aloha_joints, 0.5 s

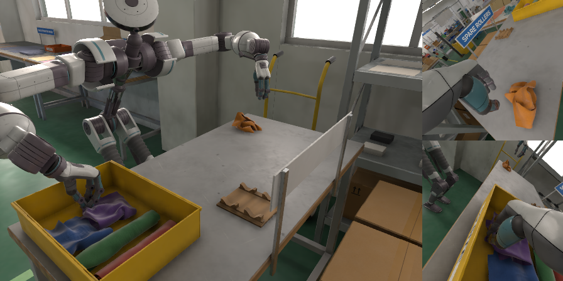R joints 103 85 -80 87 126 -79 -88, 586 -586 882, -1 0 -100, 11 99 0, 0, tips 21 49 153, 31 62 154, 6 62 153. L joints 149 82 -112 116 100 -56 -8, 637 378 1023, -1 0 -100, -77 64 0, 30, tips 22 -33 153, 30 -83 154, 6 -83 154. Torso joints 385. Base. Camera 1385 -961 1465, -56 71 -42, 78 62 1
[2.594, 1.435, -1.961, 2.026, 1.753, -0.985, -0.134, 0.25, 0.022, -0.033, 0.153, 0.030, -0.083, 0.154, 0.006, -0.083, 0.154, 1.792, 1.481, -1.393, 1.523, 2.198, -1.374, -1.535, 0.00, 0.021, 0.049, 0.153, 0.031, 0.062, 0.154, 0.006, 0.062, 0.153, 0.385, 0.000, 0.000, 0.000]

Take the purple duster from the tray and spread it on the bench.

[2.594, 1.436, -1.961, 2.027, 1.753, -0.985, -0.134, 0.25, 0.022, -0.033, 0.153, 0.030, -0.083, 0.154, 0.006, -0.084, 0.154, 1.817, 1.448, -1.360, 1.460, 2.190, -1.447, -1.540, 0.00, 0.025, 0.075, 0.142, 0.029, 0.047, 0.147, 0.007, 0.055, 0.150, 0.385, 0.000, 0.000, 0.000]
